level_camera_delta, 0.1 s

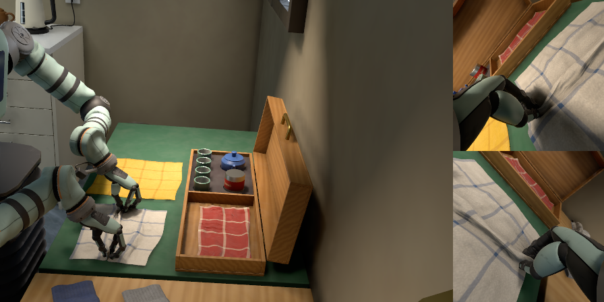R -218 691 965, 1 100 0, 100 -1 -2, 0, tips 11 33 103, 18 42 105, 4 49 103. L -217 691 1169, 0 100 -1, -100 0 2, 0, tips 13 -32 104, 18 -41 105, 4 -48 102. Base. Camera 1483, 3 40 92, 100 -8 0

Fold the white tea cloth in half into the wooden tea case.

R500503499500500500501t505522490i498482491m500495498 L501502501500500500500t503476489i497520490m500500500 B500500500
